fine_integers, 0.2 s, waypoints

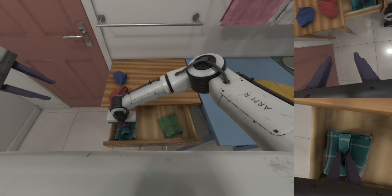R 326 134 740, 0 10 -99, 2 -99 -10, 13. L 392 403 1012, 26 -17 -95, -97 -3 -26, 60. Base. Head 0 56. Camera 141 0 1323, 56 0 -83, 0 -100 0
32649,13364,73970,-30386,-362,9,1269,39165,40329,101179,-21531,21461,-4686,6030,0,0,0,0,9789

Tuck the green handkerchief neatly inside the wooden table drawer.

32649,13563,73971,-30384,-364,11,2019,39178,40319,101189,-21553,21467,-4677,6030,5,0,0,0,9760
